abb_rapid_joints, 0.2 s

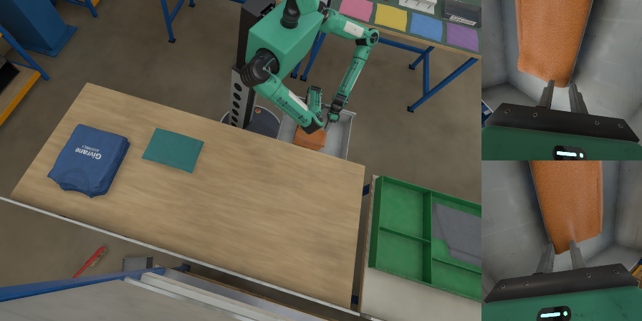R joints 57 -14 -122 83 58 -100 91, 319 79 708, 21 -50 -84, 32 -78 54, 28. L joints 63 45 -117 102 42 -20 -72, 474 147 702, 22 -49 -84, -33 78 -54, 28. Torso joints 696. Base. Camera 458 -928 2123, -18 33 -93, 77 63 8
T_ROB_R: MoveAbsJ [57.4,-14.4,-122.1,83.0,58.4,-99.6,90.6], vmax, fine, tool0;
T_ROB_R: g_MoveTo 28.4;
T_ROB_L: MoveAbsJ [63.2,44.7,-117.2,101.5,42.2,-20.3,-72.2], vmax, fine, tool0;
T_ROB_L: g_MoveTo 28.4;
Set_torso [696.2];
Set_base [0.0,0.0,0.0];

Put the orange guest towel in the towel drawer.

T_ROB_R: MoveAbsJ [58.8,-13.7,-120.0,86.2,58.9,-100.5,91.4], vmax, fine, tool0;
T_ROB_R: g_MoveTo 31.4;
T_ROB_L: MoveAbsJ [66.6,45.9,-118.7,104.8,44.4,-22.8,-72.5], vmax, fine, tool0;
T_ROB_L: g_MoveTo 31.4;
